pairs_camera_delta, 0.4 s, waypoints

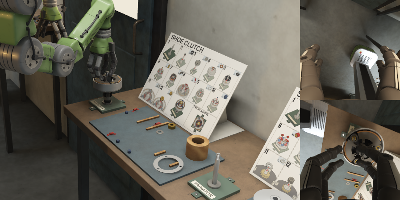R -180 -97 1612, -6 90 43, 56 -33 76, 30, tips 19 -23 146, 18 23 146, -18 23 146, -18 -23 146. L -434 -267 1885, -6 90 43, 82 29 -50, 126, tips 18 74 147, 18 -74 147, -18 -74 147, -18 74 147. Base. Camera 762, 5 -90 -43

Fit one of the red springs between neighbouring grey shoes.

R: position x=+0 y=-3 z=-1 rotation rx=-0.1 ry=-0.1 rz=+0.1 grip=+2 thumb thumb_x=+0 thumb_y=-1 thumb_z=+1 index index_x=+0 index_y=+2 index_z=+1 middle middle_x=+0 middle_y=+1 middle_z=+0 ring ring_x=+0 ring_y=-1 ring_z=+0 | L: position x=+0 y=+0 z=+0 | base forward=+0 left=+0 turn_left=+0.0
